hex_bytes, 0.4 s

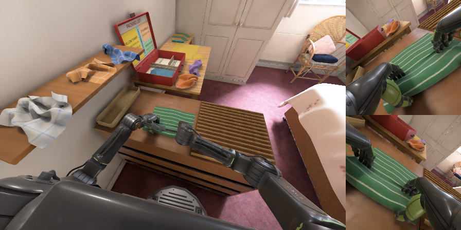R 41 605 363, -9 99 10, 24 -8 97, 57, tips 15 11 125, 21 82 125, 4 84 125, -13 82 121, -28 84 109. L -111 606 411, 12 99 3, -35 7 -93, 59, tips 15 -9 125, 21 -83 126, 4 -82 126, -13 -82 122, -27 -84 109. Base. Head 12 50. Camera 1315, 0 77 64, 100 0 0

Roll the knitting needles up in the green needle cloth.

7FB81E8017E88037FF8B78008468007FF7BB8008017B08018007B88007FF7B97FF7F87E980381B8178018628007D98007FF85480080184680180084780180083C801800800800800800
